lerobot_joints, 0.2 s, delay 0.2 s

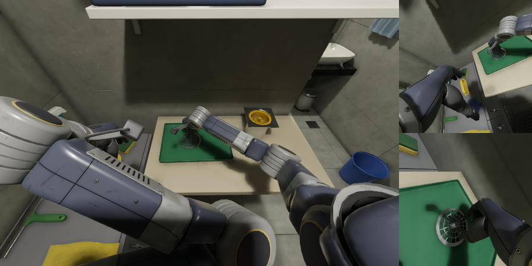R joints 20 55 -69 66 29 -61 27, 639 -87 57, 3 -10 -99, 96 27 0, 16, tips 15 25 125, 15 69 125, 6 44 74, -10 40 66, -22 39 60. L joints -76 82 49 131 -82 -103 -46, 362 128 327, 0 0 -100, -100 0 0, 96, tips 15 12 123, 21 -106 124, 4 -106 125, -13 -107 122, -28 -104 102. Torso joints 664. Base. Camera 111 -18 659, 65 -14 -75, -22 -98 0
{"right_j1.pos": 19.9, "right_j2.pos": 55.2, "right_j3.pos": -69.3, "right_j4.pos": 66.2, "right_j5.pos": 28.7, "right_j6.pos": -60.6, "right_j7.pos": 26.7, "right_grip.pos": 17, "right_thumb_x.pos": 15.5, "right_thumb_y.pos": 25.3, "right_thumb_z.pos": 124.7, "right_index_x.pos": 15.4, "right_index_y.pos": 68.7, "right_index_z.pos": 125.4, "right_middle_x.pos": 6.3, "right_middle_y.pos": 43.7, "right_middle_z.pos": 74.4, "right_ring_x.pos": -10.1, "right_ring_y.pos": 40.1, "right_ring_z.pos": 66.0, "right_little_x.pos": -21.6, "right_little_y.pos": 38.6, "right_little_z.pos": 59.8, "left_j1.pos": -76.0, "left_j2.pos": 82.4, "left_j3.pos": 48.5, "left_j4.pos": 130.9, "left_j5.pos": -81.8, "left_j6.pos": -102.6, "left_j7.pos": -46.1, "left_grip.pos": 100, "left_thumb_x.pos": 15.1, "left_thumb_y.pos": 12.0, "left_thumb_z.pos": 123.1, "left_index_x.pos": 21.1, "left_index_y.pos": -105.7, "left_index_z.pos": 124.2, "left_middle_x.pos": 4.0, "left_middle_y.pos": -106.2, "left_middle_z.pos": 125.3, "left_ring_x.pos": -12.5, "left_ring_y.pos": -106.9, "left_ring_z.pos": 121.5, "left_little_x.pos": -28.1, "left_little_y.pos": -104.4, "left_little_z.pos": 102.2, "t1.pos": 664.3, "forward.pos": 0.0, "left.pos": 0.0, "turn_left.pos": 0.0}

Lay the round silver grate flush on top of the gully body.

{"right_j1.pos": 19.1, "right_j2.pos": 53.1, "right_j3.pos": -69.7, "right_j4.pos": 63.6, "right_j5.pos": 26.9, "right_j6.pos": -57.4, "right_j7.pos": 27.0, "right_grip.pos": 17, "right_thumb_x.pos": 15.7, "right_thumb_y.pos": 25.5, "right_thumb_z.pos": 124.7, "right_index_x.pos": 15.4, "right_index_y.pos": 68.0, "right_index_z.pos": 125.5, "right_middle_x.pos": 6.3, "right_middle_y.pos": 43.8, "right_middle_z.pos": 74.6, "right_ring_x.pos": -10.2, "right_ring_y.pos": 40.1, "right_ring_z.pos": 65.4, "right_little_x.pos": -21.3, "right_little_y.pos": 38.6, "right_little_z.pos": 59.9, "left_j1.pos": -76.0, "left_j2.pos": 82.4, "left_j3.pos": 48.5, "left_j4.pos": 130.9, "left_j5.pos": -81.8, "left_j6.pos": -102.6, "left_j7.pos": -46.1, "left_grip.pos": 100, "left_thumb_x.pos": 15.1, "left_thumb_y.pos": 12.0, "left_thumb_z.pos": 123.1, "left_index_x.pos": 21.1, "left_index_y.pos": -105.7, "left_index_z.pos": 124.2, "left_middle_x.pos": 4.0, "left_middle_y.pos": -106.2, "left_middle_z.pos": 125.3, "left_ring_x.pos": -12.5, "left_ring_y.pos": -106.9, "left_ring_z.pos": 121.5, "left_little_x.pos": -28.1, "left_little_y.pos": -104.4, "left_little_z.pos": 102.2, "t1.pos": 664.3, "forward.pos": 0.1, "left.pos": 0.1, "turn_left.pos": 0.0}
